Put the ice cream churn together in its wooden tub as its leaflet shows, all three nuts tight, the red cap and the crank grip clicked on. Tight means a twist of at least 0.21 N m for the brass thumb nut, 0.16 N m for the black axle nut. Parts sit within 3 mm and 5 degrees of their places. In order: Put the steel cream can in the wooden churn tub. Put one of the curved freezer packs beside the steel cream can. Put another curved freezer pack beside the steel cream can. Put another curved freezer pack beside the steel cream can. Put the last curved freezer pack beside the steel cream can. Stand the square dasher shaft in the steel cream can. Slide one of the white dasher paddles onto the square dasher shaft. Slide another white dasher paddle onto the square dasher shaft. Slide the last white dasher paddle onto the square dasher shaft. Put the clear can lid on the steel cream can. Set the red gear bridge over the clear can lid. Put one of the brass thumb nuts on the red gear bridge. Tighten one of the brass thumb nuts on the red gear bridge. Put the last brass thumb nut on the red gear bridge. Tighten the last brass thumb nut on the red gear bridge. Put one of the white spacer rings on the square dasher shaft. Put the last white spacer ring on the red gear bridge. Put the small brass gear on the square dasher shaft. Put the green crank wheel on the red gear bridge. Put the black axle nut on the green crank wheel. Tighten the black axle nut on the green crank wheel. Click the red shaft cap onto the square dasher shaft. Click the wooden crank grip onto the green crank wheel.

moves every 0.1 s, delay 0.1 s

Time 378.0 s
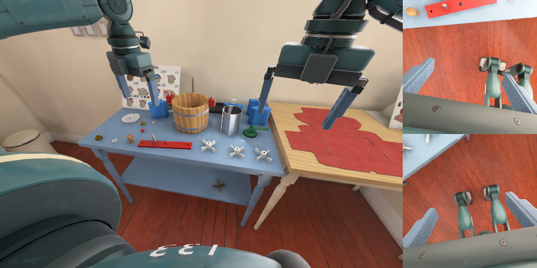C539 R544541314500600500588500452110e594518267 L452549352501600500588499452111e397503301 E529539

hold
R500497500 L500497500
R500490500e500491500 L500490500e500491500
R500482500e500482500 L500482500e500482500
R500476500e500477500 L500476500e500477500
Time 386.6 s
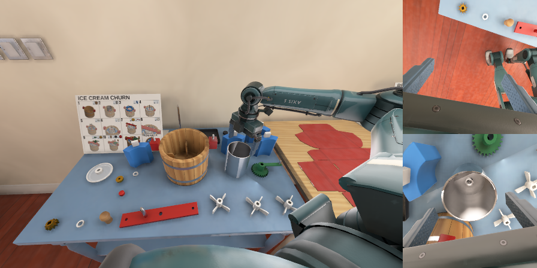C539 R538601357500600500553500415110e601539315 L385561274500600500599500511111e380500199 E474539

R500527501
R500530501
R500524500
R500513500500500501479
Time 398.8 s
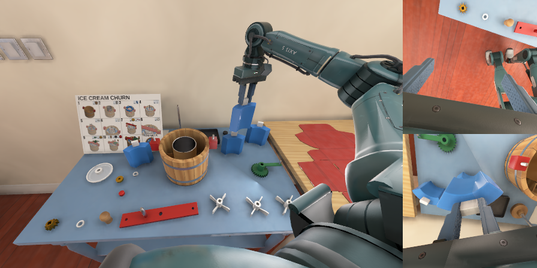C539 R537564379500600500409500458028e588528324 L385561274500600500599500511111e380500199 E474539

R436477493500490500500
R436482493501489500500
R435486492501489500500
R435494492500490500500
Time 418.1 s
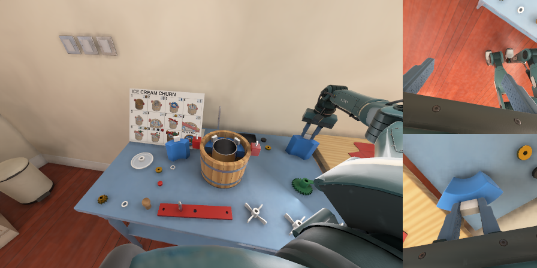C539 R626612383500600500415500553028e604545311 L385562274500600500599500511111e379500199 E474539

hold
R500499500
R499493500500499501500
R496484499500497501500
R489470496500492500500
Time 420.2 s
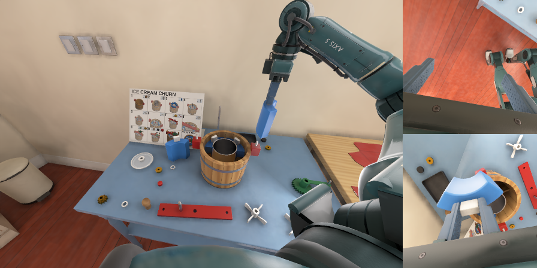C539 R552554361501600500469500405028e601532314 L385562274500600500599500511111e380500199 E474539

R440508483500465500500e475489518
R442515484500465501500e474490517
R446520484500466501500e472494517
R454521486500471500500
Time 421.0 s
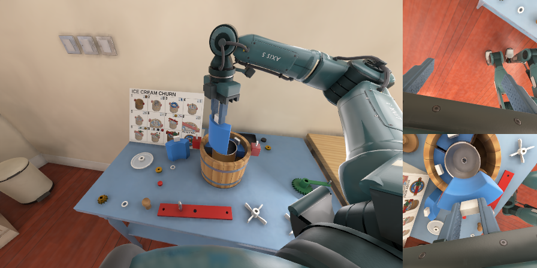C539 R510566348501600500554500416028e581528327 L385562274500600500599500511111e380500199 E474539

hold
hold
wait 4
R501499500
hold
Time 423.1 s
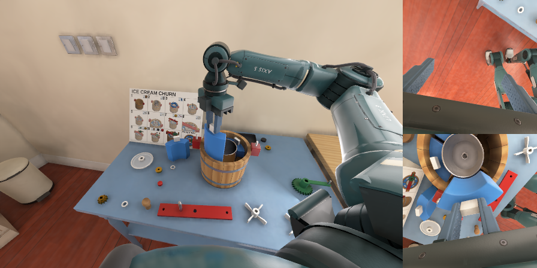C539 R508575347501600500557500418028e579531328 L385562274500600500599500511111e380500199 E474539

R500528500
R500524500
R500518500
R500515500
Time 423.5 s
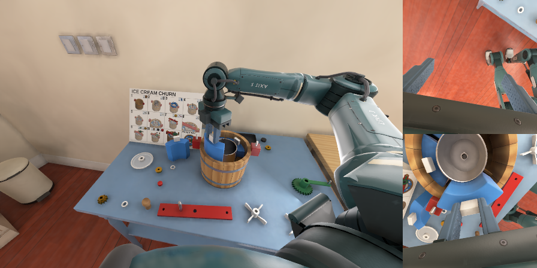C539 R508586347501600500558500418028e580536328 L385562274500600500599500511111e380500199 E474539

R500518500
R500524500e501507500
R500530500e501508500
R500531500e500508501
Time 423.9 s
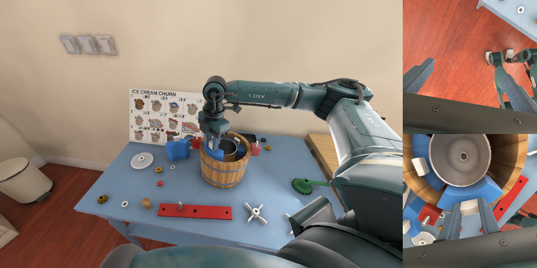C539 R508596347501600500558500418028e581539329 L385562274500600500599500511111e380500199 E474539

R500529500
R500520501
R500511501
hold
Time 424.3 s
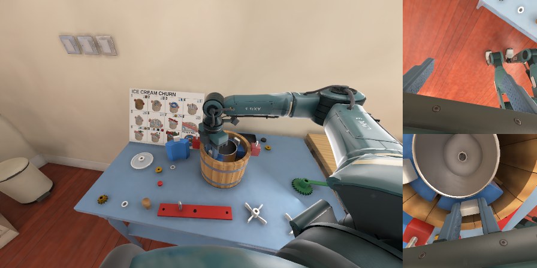C539 R508607347501600500558499418028e580543329 L385562274500600500599500511111e380500199 E474539

hold
R501501500
hold
R500499500
hold
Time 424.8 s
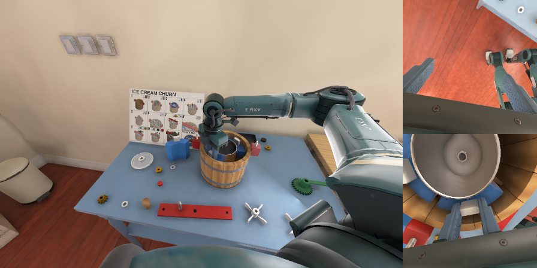C539 R508607347501600500558500418028e580543329 L385562274500600500599500511111e380500199 E474539

hold
hold
R500500500500500500515
R500500500500500500512
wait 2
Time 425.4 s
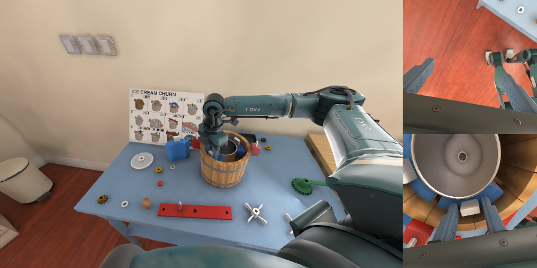C539 R508607347500600500558500418040e580543329 L385562274500600500599500511111e380500199 E474539

R500500500
R500494500
R501486500
R500470501500502500500
R498455501500504501500
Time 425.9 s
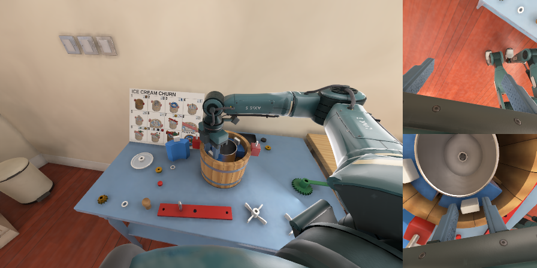C539 R508604347501600500558499418040e580542329 L385562274500600500599500511111e380500199 E474539

R494453504500511500500
R490462508500520500500
R482476515500531500500
R475489521500539500505e471491510
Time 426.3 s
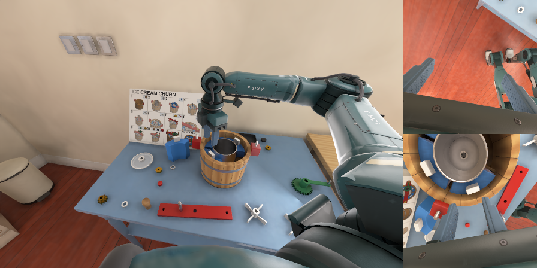C539 R505586349500600500543500410040e578536330 L385562274500600500599500511111e379500199 E474539

R468499526499545500500e464493511
R465504529500547500500
R464511530500548500500
R465518529500549500500
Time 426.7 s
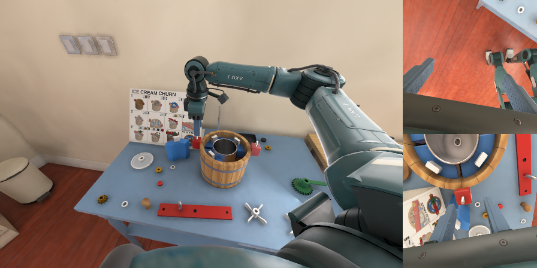C539 R493584360500600499481499402045e564533334 L385562274500600500599500511111e380500199 E474539

R466524528501549500500
R467528527501548499500
R470528525501543500500
R475525521501536500500
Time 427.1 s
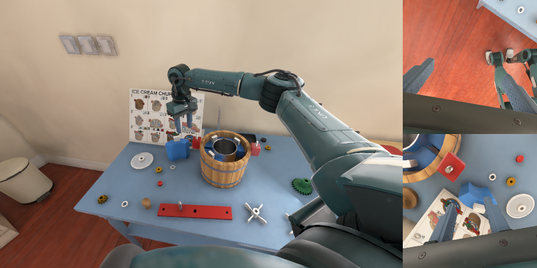C539 R478593371500600499421500438045e544537336 L385562274500600500599500511111e380500199 E474539

R483518515501526500500
R490512509501517500500
R495507505501509500500
hold
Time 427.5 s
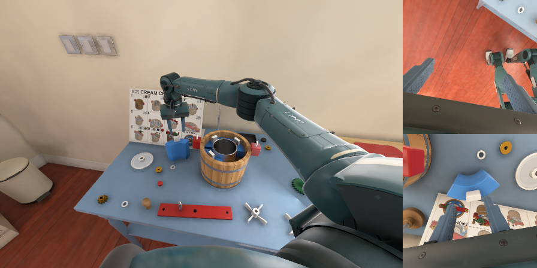C539 R470601378500600500403500475045e532541334 L385562274500600500599500511111e380500199 E474539

hold
hold
R500501500500499500500
R499503499
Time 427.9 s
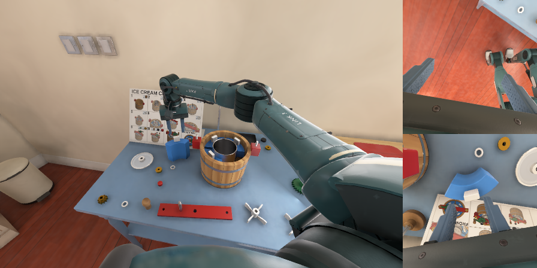C539 R470602378500600500403500477045e531542334 L385562274500600500599500511111e380500199 E474539

R498507498500498500500
R498511498500498500500
R499517499
R500522500500499500500
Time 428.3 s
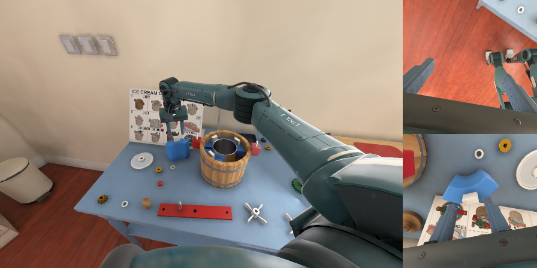C539 R469606378500600500403500475045e530543334 L385562274500600500599500511111e380500199 E474539

R500518500
R499510500500500501472
R499504500
R500501500500500500500
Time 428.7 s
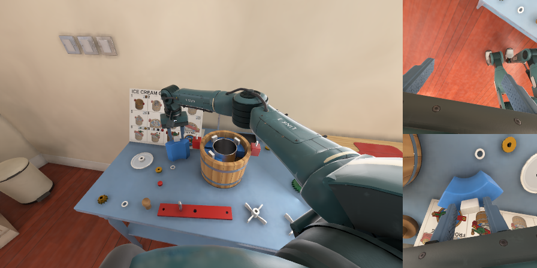C539 R469612378500600500403500475038e530547334 L385562274500600500599500511111e380500199 E474539

hold
hold
hold
R500498500
R501491499500497500500
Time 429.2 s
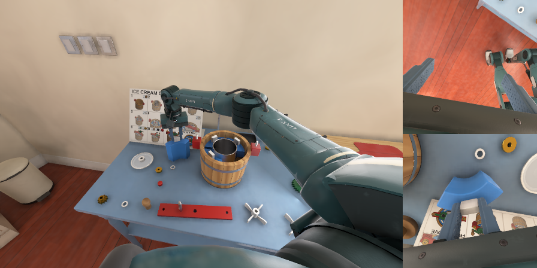C539 R469612378500600500403500474028e529547333 L385562274500600500599500511111e380500199 E474539

R501480499500494500500
R502460499500486500500
R504443498500478500500
R506433497500469501500
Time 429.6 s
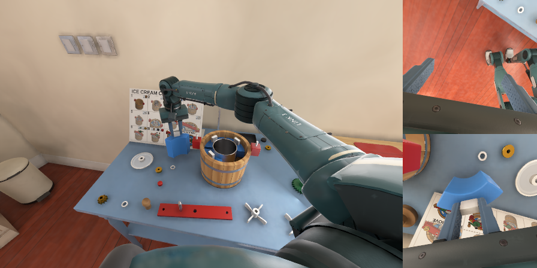C539 R470601377500600500408500460028e531543334 L385562274500600500599500511111e380500199 E474539

R507433495500462501500
R507436495500458501500
R508442495500457500500
R508453495500456500500
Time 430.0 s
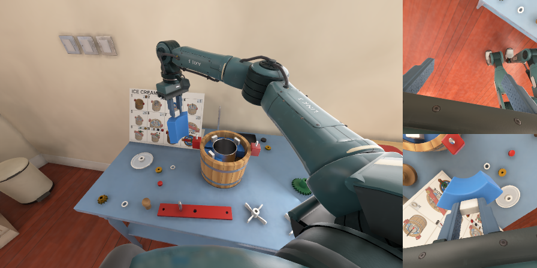C539 R473573376500600499444499417028e535530334 L385562274500600500599500511111e380500199 E474539

R509463495501455500500
R513473493501454501500
R519480490500453500500
R527484486500453500500
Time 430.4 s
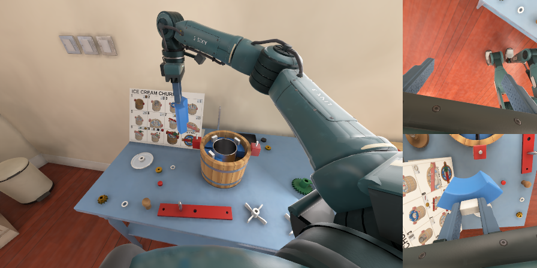C539 R478559373500600500507500400028e538522333 L385562274500600500599500511111e380500199 E474539

R534487481500453500500e542492499
R541490477500453500500e551491495
R545493475500453500500e552492492
R547498474499453500500e553498489
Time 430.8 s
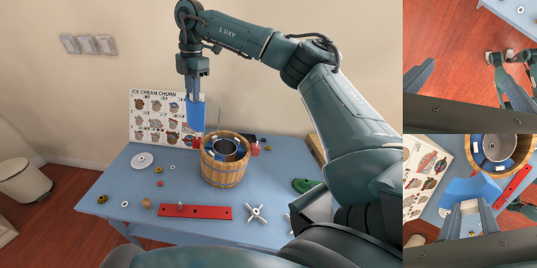C539 R493554365500600501570501428028e555520333 L385562274500600500599500511111e379500199 E474539

R547503474499453500500e551504487
R547507474500453499500e550511485
R546510475500453499500e547515483
R544515476500454500500e544517481
